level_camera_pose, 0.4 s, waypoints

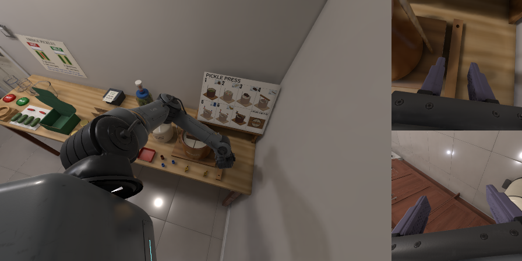R -145 953 -278, -64 77 -7, 76 64 11, 94. L 169 849 393, 18 81 56, 95 0 -30, 40. Base. Head 75 57. Camera 1771, 0 84 54, 100 0 0
R464738181436577493576564511094 L542712348518581556595500470040 B500500500 E500500

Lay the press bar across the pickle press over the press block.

L546740362517581556596499473040 E499500
